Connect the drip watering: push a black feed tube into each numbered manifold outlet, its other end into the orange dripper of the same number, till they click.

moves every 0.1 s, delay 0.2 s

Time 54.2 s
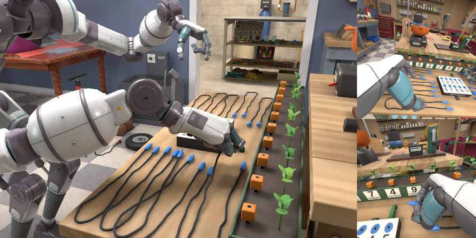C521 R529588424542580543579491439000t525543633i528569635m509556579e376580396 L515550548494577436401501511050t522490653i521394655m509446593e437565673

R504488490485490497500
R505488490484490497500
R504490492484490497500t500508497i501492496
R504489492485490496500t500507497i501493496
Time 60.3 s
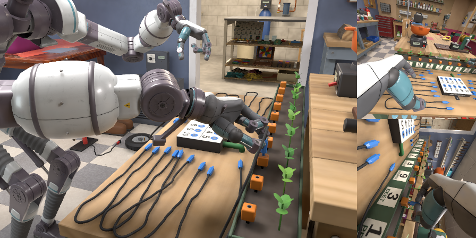C521 R546571396579547461548493588000t524544633i528569636m509556579e380541381 L515550548494577436401501511050t522490653i521394655m509446593e437565673

hold
hold
R500506500503500501500t505526485i506475481
R500508499505500501500t505528483i506473479
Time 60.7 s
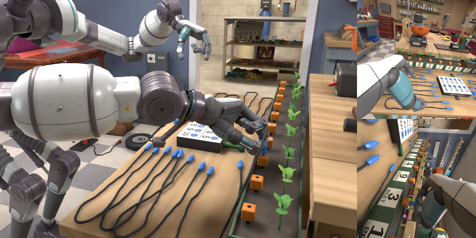C521 R546571396579547461548491587000t524544633i527569636m509556579e380542381 L514550548494577436401501511050t522490653i521394655m509446593e437565673

R500511499505499501500t506529483i507472479
R500512500506499500500i507472478
R500514500506500500500
R501515500506500501500
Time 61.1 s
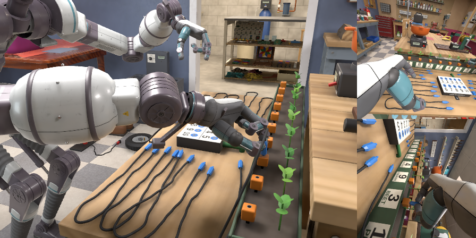C521 R546572396579550465547486587000t523544633i527570637m509556579e380544382 L514550548494577436401501511050t522490653i521394655m509446593e437565673

R501516500505500501500t506528482i507471478
R501516500505500501500
hold
hold
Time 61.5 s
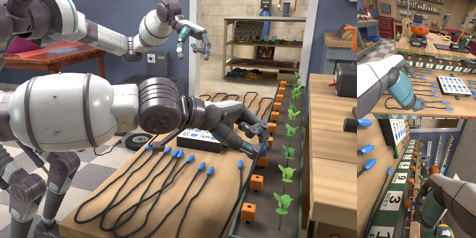C521 R545573396580552469547479585000t521545632i527570637m509556579e379547382 L514550548494577436401501511050t522490653i521394655m509446593e437565673

hold
R500507500t504515493i503483490
R500501499t500499500i500499500
R500499498501500500500i498500500
